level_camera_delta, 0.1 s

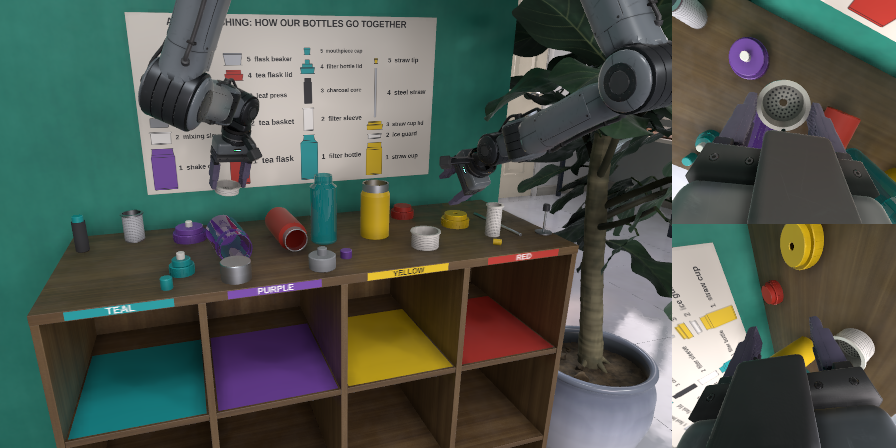R 290 317 1233, -29 61 73, 26 79 -56, 63. L -273 297 1227, -26 92 29, 85 8 52, 66. Base. Camera 1354, 0 32 95, 100 0 0

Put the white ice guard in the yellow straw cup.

R539499501499481459500 L555489519499513503490 B500500500
